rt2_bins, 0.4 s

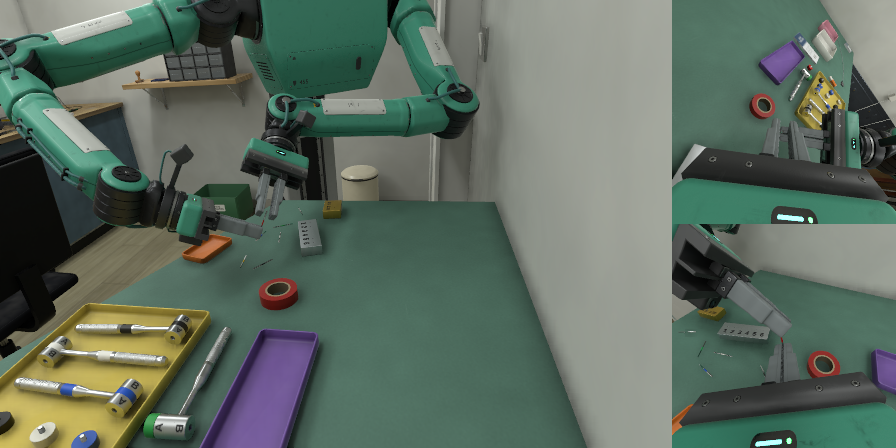R 473 -339 90, 21 86 -46, 97 -14 19, 1. L 473 -311 122, 68 -48 -55, -21 -85 48, 13. Camera 1107 -484 401, -81 38 -44, 46 89 -7

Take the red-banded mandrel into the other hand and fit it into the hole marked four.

0 128 128 128 128 128 128 254 128 127 127 128 128 128 255
